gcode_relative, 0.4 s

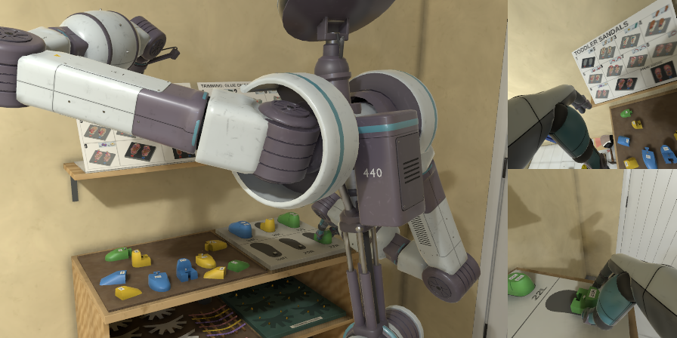R 411 -621 50, 52 -20 -83, -34 -94 1, 23, tips 23 28 153, 22 86 155, 9 56 78. L 649 67 519, 0 0 -100, -100 0 0, 119, tips 22 14 152, 30 -130 154, 6 -130 154. Camera -485 877 688, 63 -75 -22, -77 -64 0

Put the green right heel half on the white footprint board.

T1 G91 G1 X-0.2 Y0.0 Z-0.7 A0.0 B0.0 C0.0 S25.2
T1 M100 (thumb) -1.8 -27.5 6.5
T1 M100 (index) -3.1 25.1 6.5
